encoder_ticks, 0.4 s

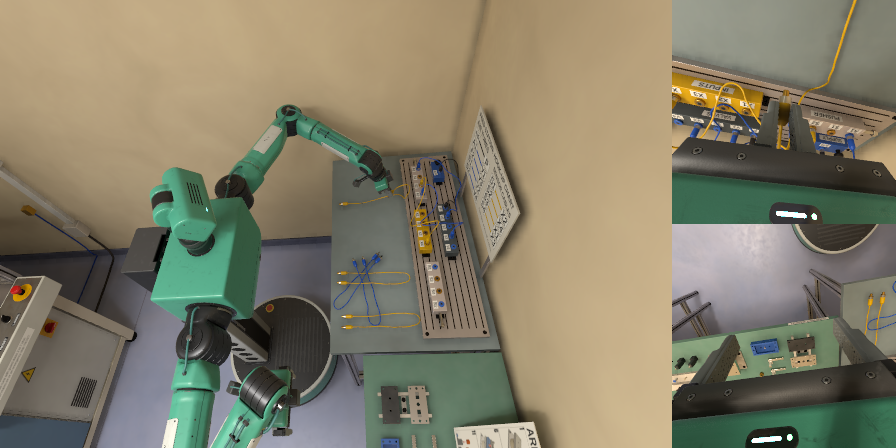R joints 98 90 -62 139 119 -113 54, 299 -386 373, 0 0 -100, 0 100 0, 110. L joints 88 69 -99 105 72 -64 45, 616 421 150, 36 2 -93, -6 100 0, 13. Torso joints 708. Base. Camera 527 -484 1298, -10 55 -83, 99 0 -12
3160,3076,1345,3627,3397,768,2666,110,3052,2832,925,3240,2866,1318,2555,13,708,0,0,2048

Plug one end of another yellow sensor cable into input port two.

3162,3073,1348,3625,3401,764,2668,110,3031,2788,907,3220,2660,1474,2687,0,706,0,0,2048
